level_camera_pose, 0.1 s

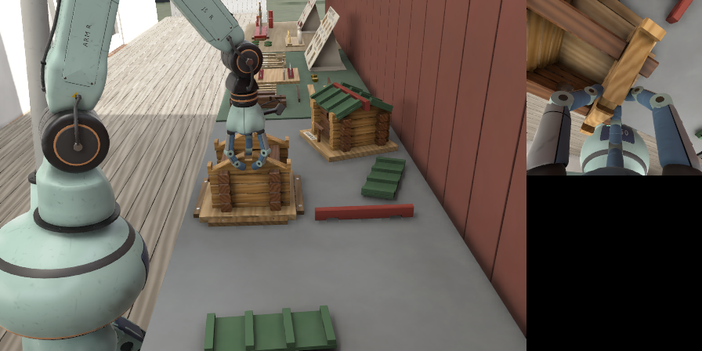R -56 466 1041, 0 100 5, -3 5 -100, 25, tips 0 -26 147, 15 11 144, -13 11 145. Base. Camera 604, -2 43 90, 100 5 0
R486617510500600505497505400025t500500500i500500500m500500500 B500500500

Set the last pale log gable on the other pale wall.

R486617510500600505496505400010t500505498i500497499m501496499
